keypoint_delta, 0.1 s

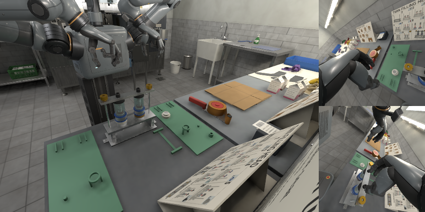R -202 170 562, 0 100 -1, 91 0 42, 42, tips 17 18 123, 26 75 124, 6 76 125, -13 41 67. L -31 173 731, 0 100 1, -100 -1 4, 43, tips 17 -17 124, 26 -76 125, 6 -76 124, -13 -40 67. Base. Camera 527, 2 55 84, 100 -4 0

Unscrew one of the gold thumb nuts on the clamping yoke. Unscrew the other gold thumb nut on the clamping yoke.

R497499503496500497504500501t500500500i500500500m500500500r500500500 L496499502501500500501500500t500500500i500501500m500500500r500500500 B532500501
